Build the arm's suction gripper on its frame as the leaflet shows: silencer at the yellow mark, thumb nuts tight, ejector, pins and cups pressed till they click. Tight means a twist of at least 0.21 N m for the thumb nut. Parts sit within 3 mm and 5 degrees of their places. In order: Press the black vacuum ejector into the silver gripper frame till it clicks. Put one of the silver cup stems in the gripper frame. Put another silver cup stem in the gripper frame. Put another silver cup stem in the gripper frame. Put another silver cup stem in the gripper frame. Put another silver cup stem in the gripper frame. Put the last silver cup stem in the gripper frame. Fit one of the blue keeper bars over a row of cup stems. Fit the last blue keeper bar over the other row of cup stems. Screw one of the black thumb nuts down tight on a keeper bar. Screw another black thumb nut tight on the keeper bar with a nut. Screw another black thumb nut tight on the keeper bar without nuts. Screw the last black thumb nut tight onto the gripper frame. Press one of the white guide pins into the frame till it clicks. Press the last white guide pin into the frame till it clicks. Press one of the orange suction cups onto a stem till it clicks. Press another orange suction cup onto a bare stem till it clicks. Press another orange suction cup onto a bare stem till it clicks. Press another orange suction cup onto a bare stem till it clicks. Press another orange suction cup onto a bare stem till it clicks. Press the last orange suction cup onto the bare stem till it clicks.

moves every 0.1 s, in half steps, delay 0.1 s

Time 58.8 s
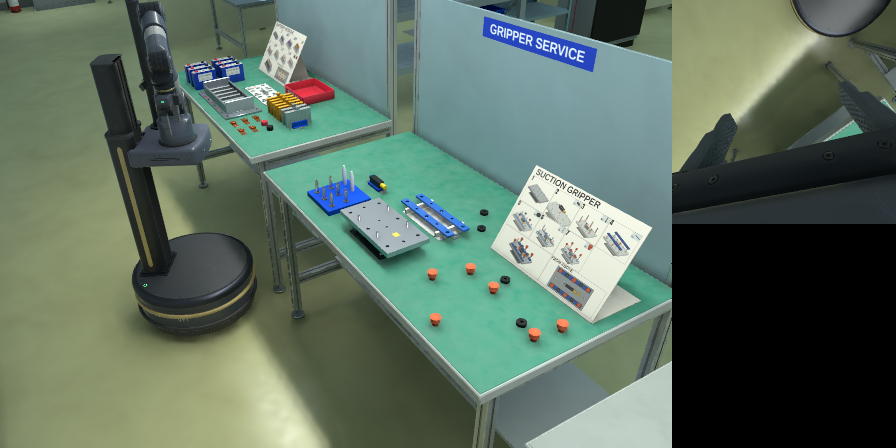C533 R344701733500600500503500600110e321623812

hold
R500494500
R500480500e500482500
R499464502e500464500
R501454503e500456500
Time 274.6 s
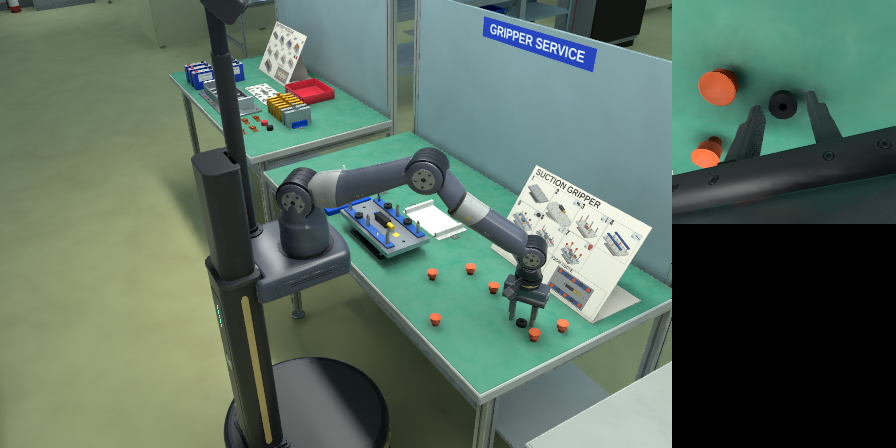C533 R612782555500600500415500553043e547673578

hold
hold
R497498501500500500460
R497498501500500500460
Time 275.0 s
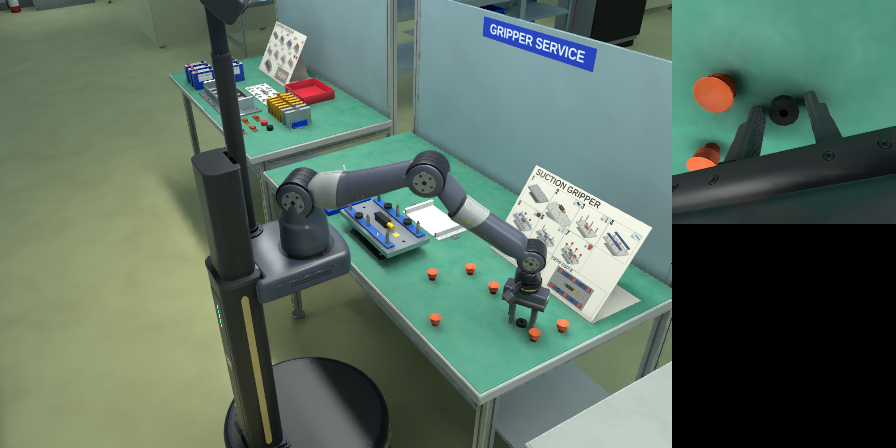C533 R612783555500600500415500553043e547674578

R500498500500500500461
hold
R497498501
hold
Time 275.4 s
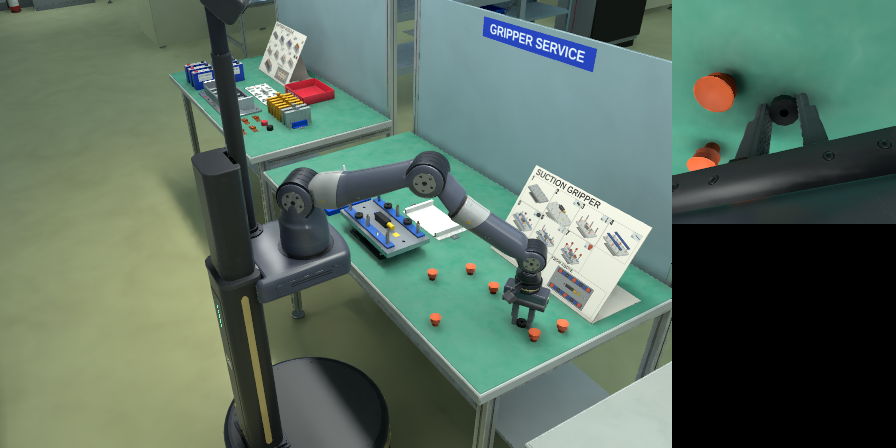C533 R612784555500600500415500553028e547674578

hold
hold
R492466506500496500500
R482434517500488500500
R462422536500476500500
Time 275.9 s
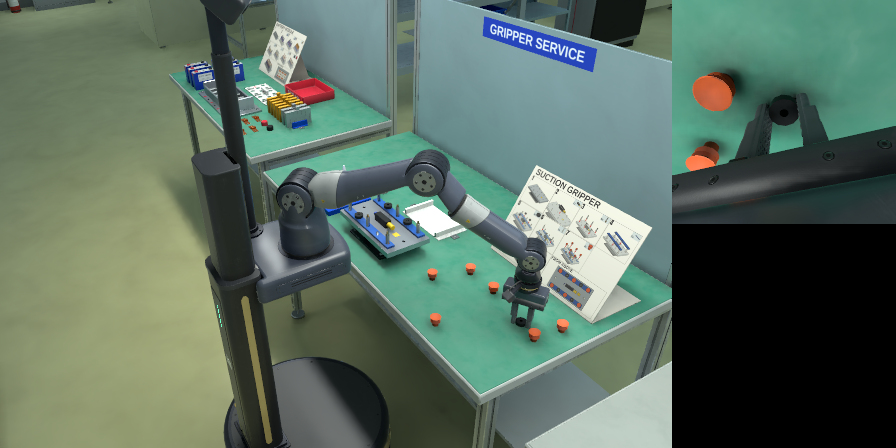C533 R611781555500600500415500552028e547672578

R446428553500462500500
R434436564500454500500
R427446570500450500500
R425454571500448500500
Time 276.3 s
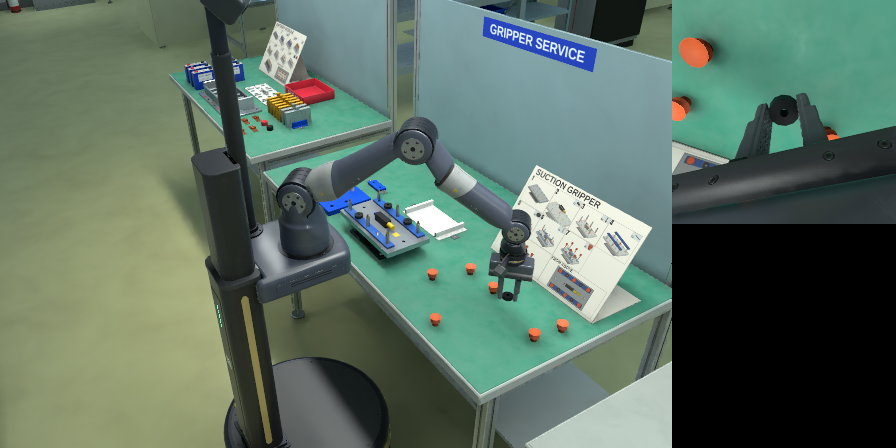C533 R601766566500600500404500528028e539651584

R424460573499446502500
R423466575499444502500
R426470574502446501500
R421470576502444501500
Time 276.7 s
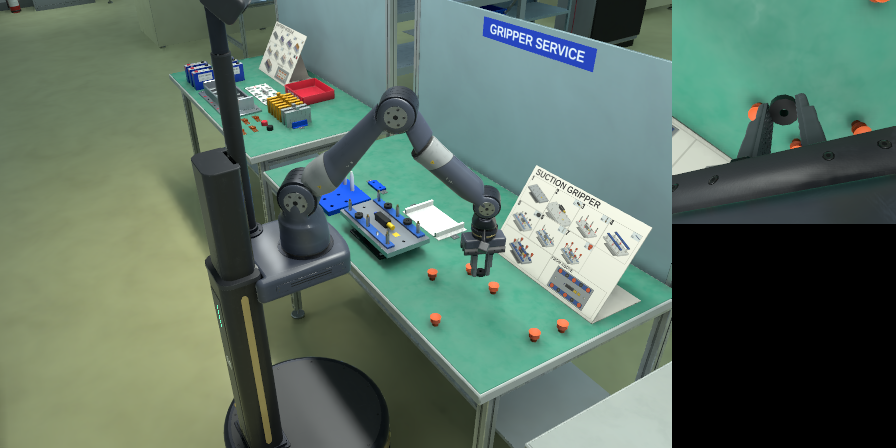C533 R585757582500600499401500488026e528635594

R422474575500446500500
R421476576499446502500
R423476575501446503500
R423478575502444501500
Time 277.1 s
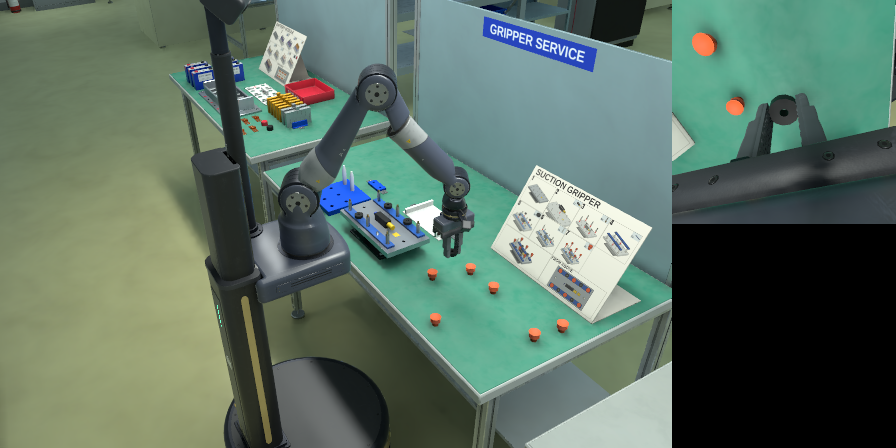C533 R568751599501600499415500448026e516624603

R423482577502444501500
R422484579500444500500
R421486576500444500500
R421488576502442501500
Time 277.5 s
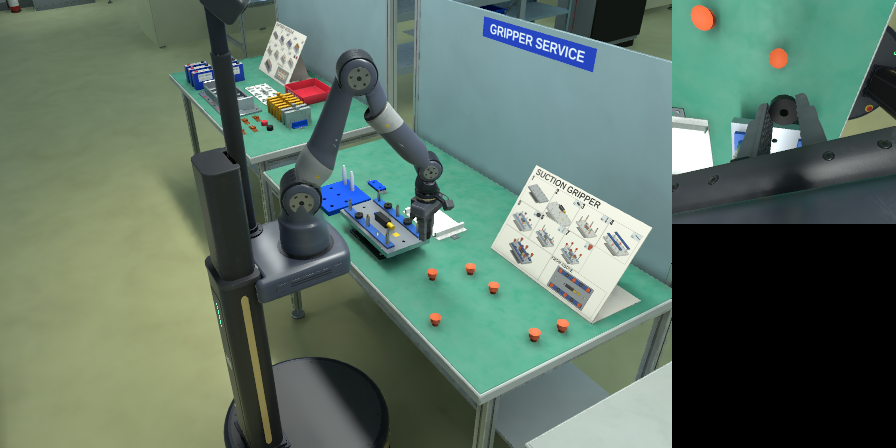C533 R551747616501600500444500417026e504617611

R423494577501444503500
R422502579501444503500
R423510577502444501500
R426526574502446501500
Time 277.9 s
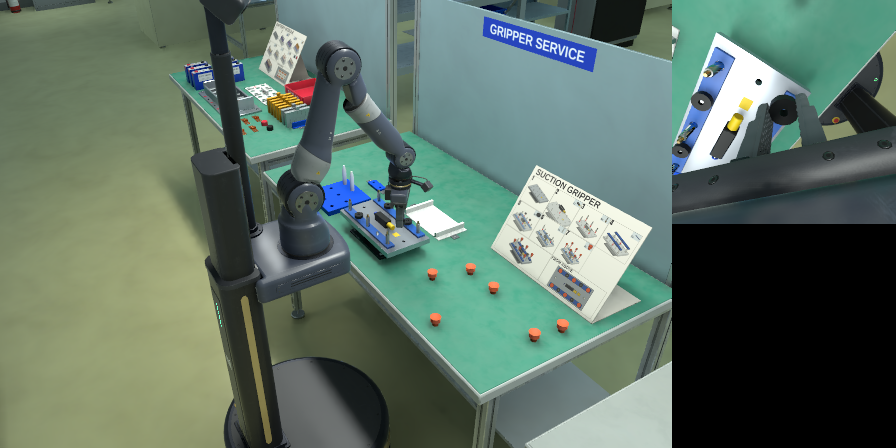C533 R534746633500600499484499401026e494614618

R436542565502454501500
R458552543502468501500
R477552524502482501500
R493538508
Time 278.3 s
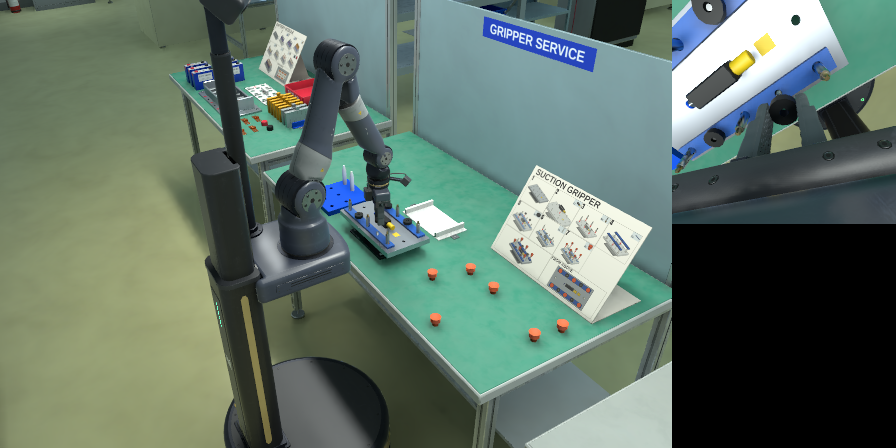C533 R520754647501600500519500402026e494616628

R499522502
hold
R500502500
hold
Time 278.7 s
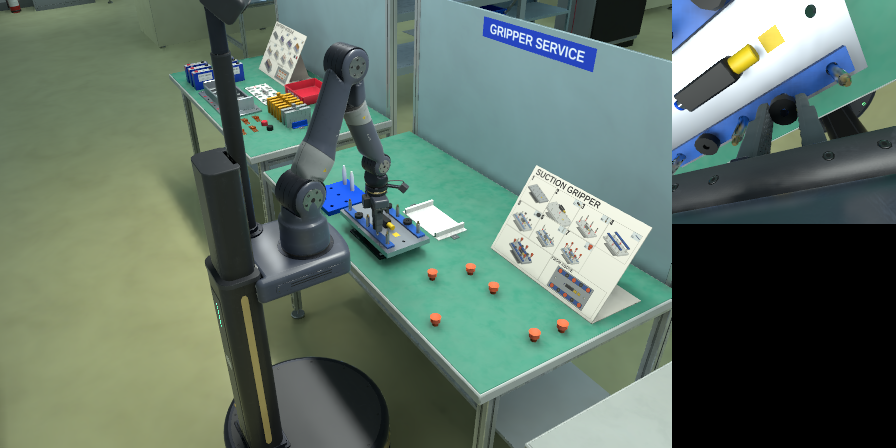C533 R519759648500600500521500402026e499620633

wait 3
R501500496
hold
hold
R501500498
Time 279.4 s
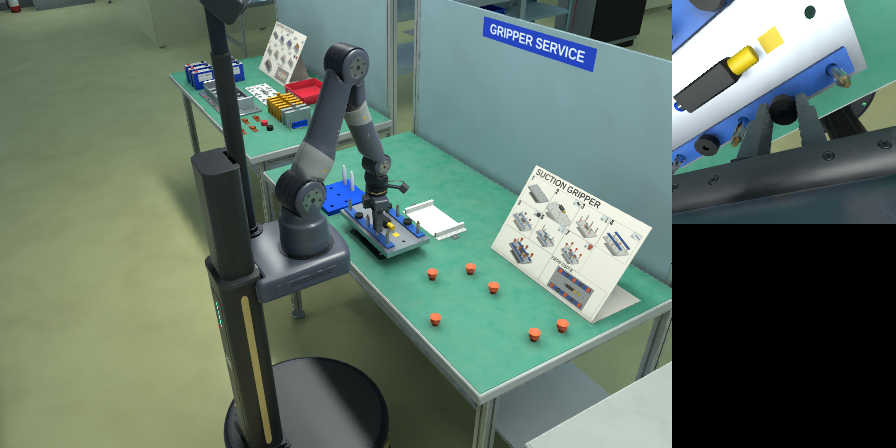C533 R519760648500600500521500402026e499620633

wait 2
R498504499
R498510499
R499512497
R501512498
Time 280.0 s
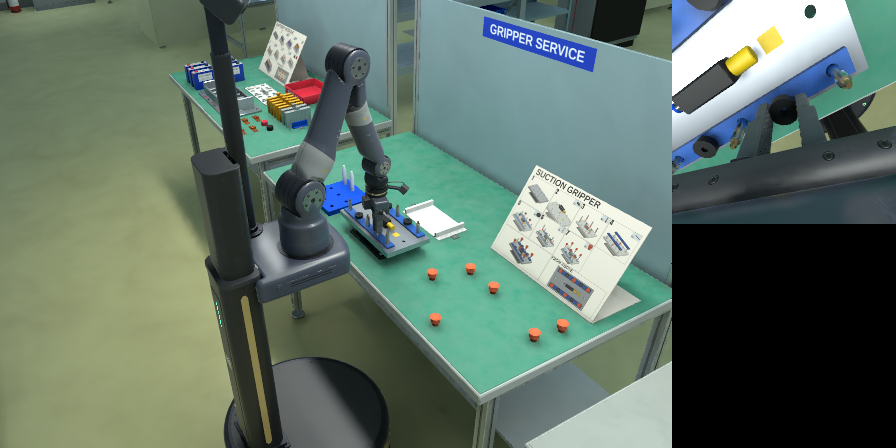C533 R519761648500600500521500402026e501621634

R501512498
R500510500500506500500
R501506498500544500500
R501502498500584500500
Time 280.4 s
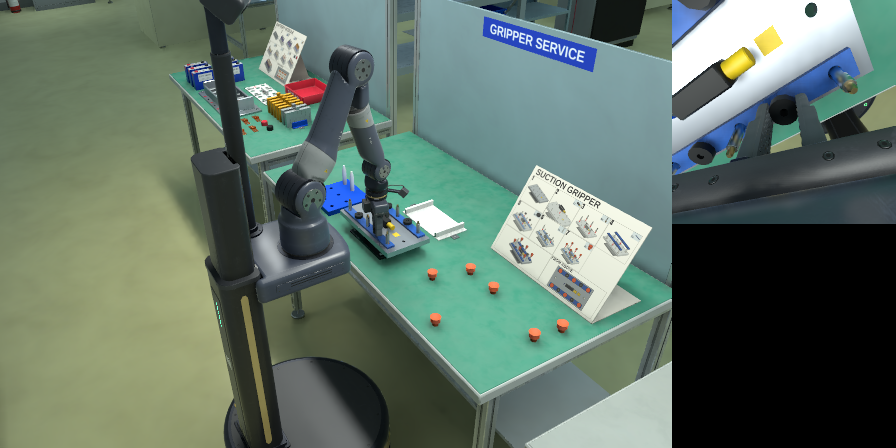C533 R519763648500600500519500402027e503622636

R501502498500600500500
R501502498500604500500
R501502498500608500500
R501502498500606500500
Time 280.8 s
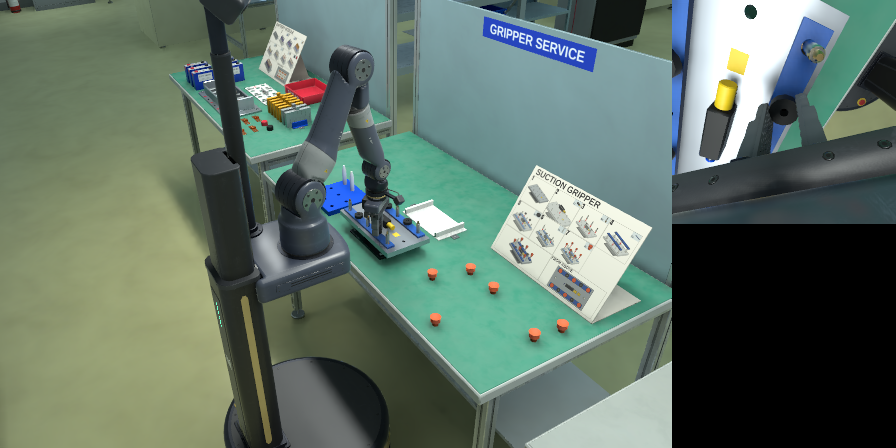C533 R519763648500600500452500412026e503622636

R501502498500606500500
R501502498500606500500
R501502498500604500500
R501502498500606500500
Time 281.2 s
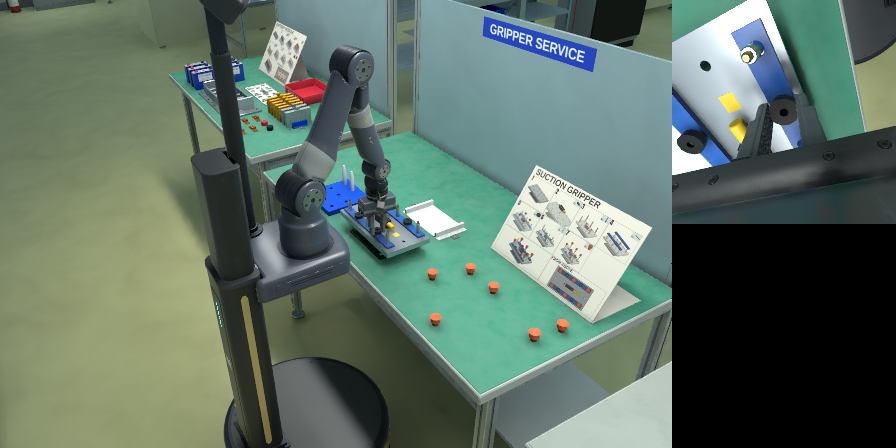C533 R519763648500600500404500473026e503622636

R501502498500606500500
R501502498500606500500
R501502498500604500500
R501502498500608500500
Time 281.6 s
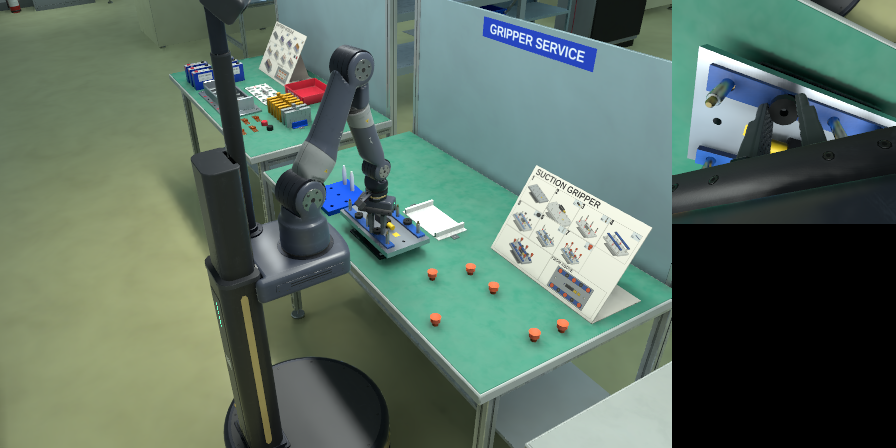C533 R519764648500600500408500540026e503622636

R501502498500606500500
R501502498500606500500
R501502498500606500500
R501502498500608500500
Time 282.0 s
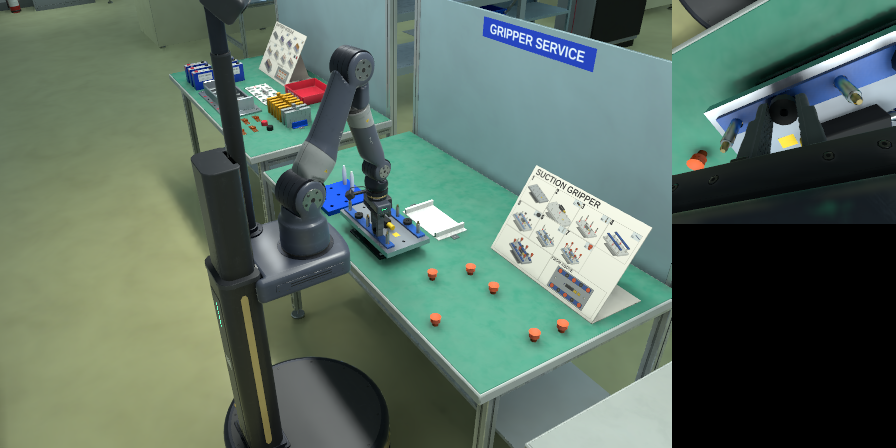C533 R519764648500600500465500594026e503623636

R501502498500604500500
R501502498500606500500
R501502498500608500500
R501502498500608500500
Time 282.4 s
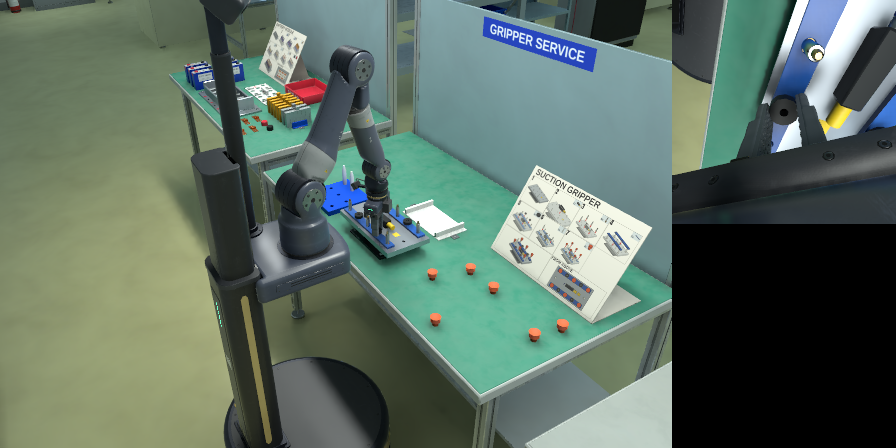C533 R519764648500600500550500586026e503623636

R501502498500606500500
R501502498500606500500
R501502498500606500500
R501502498500608500500
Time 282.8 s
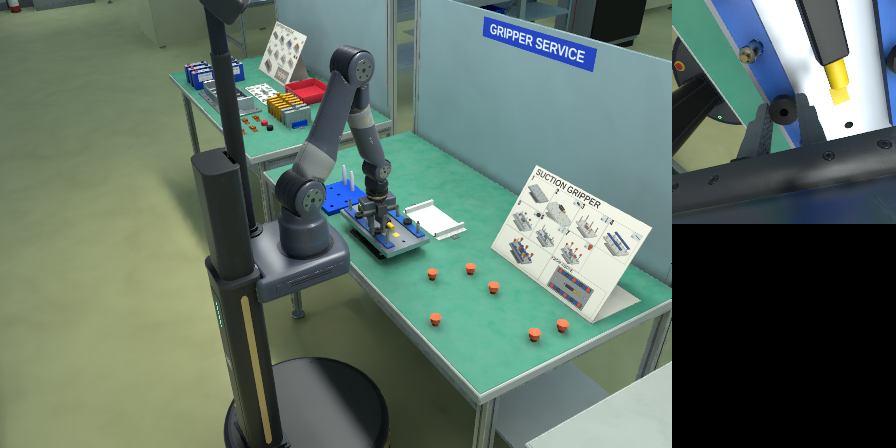C533 R519764648500600500594500534026e503623636

R501502498500604500500
R501502498500598500500
R501502498500562500500
R501502498500524500500
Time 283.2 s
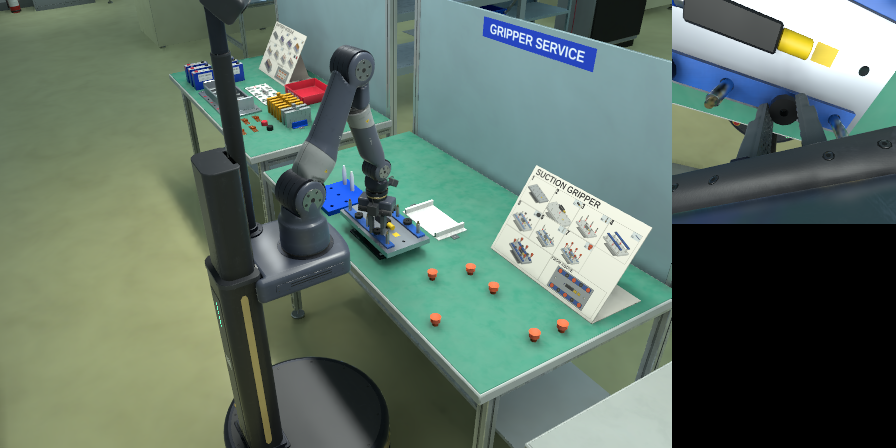C533 R519764648500600500587500450026e503623636

hold
hold
R501502498500500500510
hold
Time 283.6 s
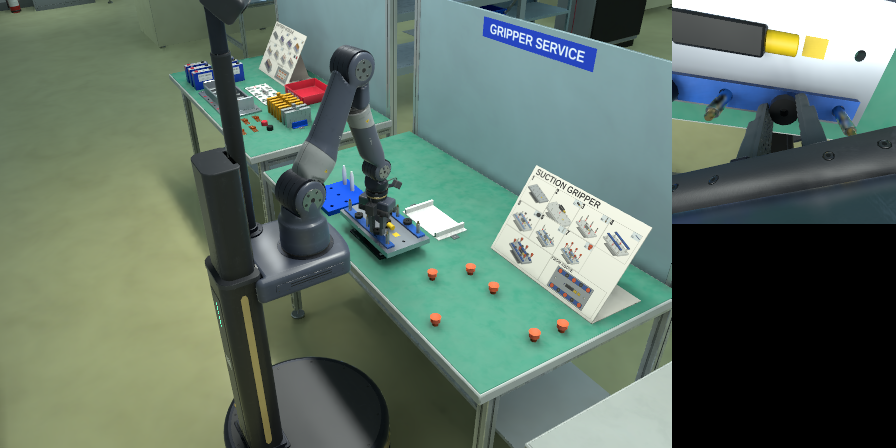C533 R519764648500600500581500441026e503623636

hold
hold
R500498500500492500500
R500498500500454500500
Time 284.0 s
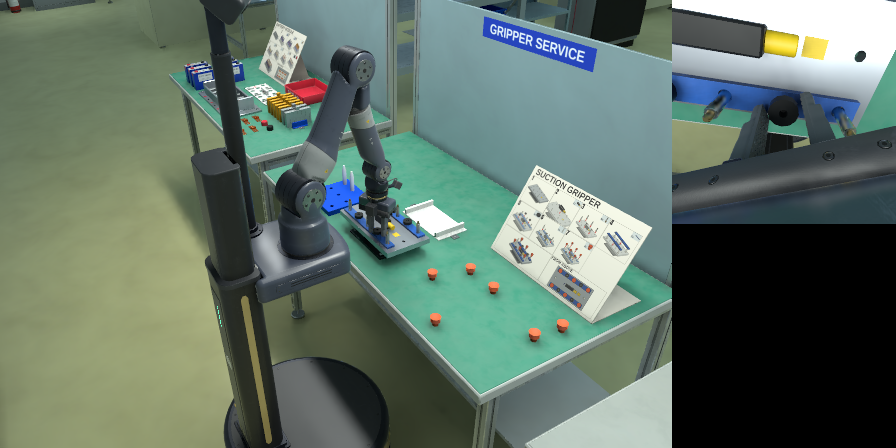C533 R519764648500600500581500441036e504623636

R501500498500412500500
R501500498500394500500
R500500500500388500500
R500498500501388498500
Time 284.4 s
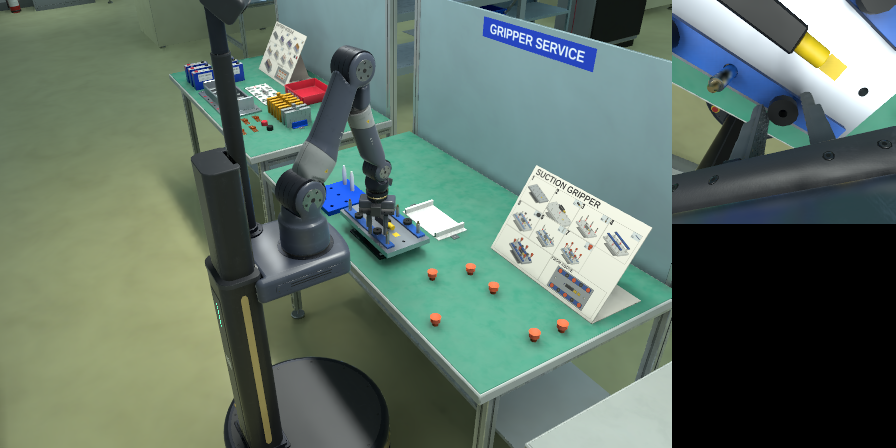C533 R519764648500600500600500493036e504623636

R499498497500390500500
R499500497500388500500
R501500498500388500500
R501500498500390500500
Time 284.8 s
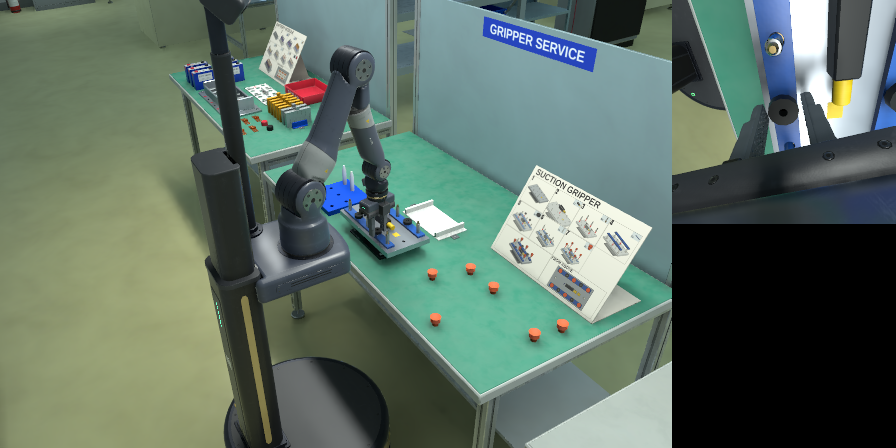C533 R519764648500600500571500570036e503623636

R498500499500390500500
R498500499500390500500
R499498497500390500500
R501498498500390500500
